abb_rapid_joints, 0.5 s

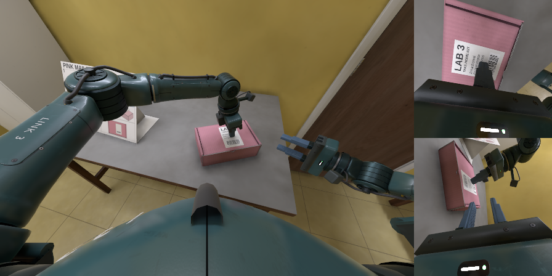R joints 56 93 -93 123 -142 -28 122, 399 -249 995, 64 76 -13, 16 3 99, 33. L joints 91 1 -100 71 96 -69 -7, 491 -99 943, 5 -21 -98, -97 -23 0, 0. Torso joints 414. Base. Head 0 48. Camera 108 0 1340, 67 0 -74, 0 -100 0
T_ROB_R: MoveAbsJ [55.6,93.1,-93.3,123.1,-141.9,-27.6,121.9], vmax, fine, tool0;
T_ROB_R: g_MoveTo 33.2;
T_ROB_L: MoveAbsJ [90.8,1.2,-99.5,71.5,95.6,-69.2,-7.4], vmax, fine, tool0;
T_ROB_L: g_MoveTo 0.0;
Set_torso [413.9];
Set_base [0.0,0.0,0.0];
Set_head [0.0,47.9];

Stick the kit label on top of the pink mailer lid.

T_ROB_R: MoveAbsJ [55.6,93.0,-93.3,123.0,-141.9,-27.7,121.9], vmax, fine, tool0;
T_ROB_L: MoveAbsJ [89.9,1.7,-100.6,77.2,92.9,-67.5,-1.8], vmax, fine, tool0;
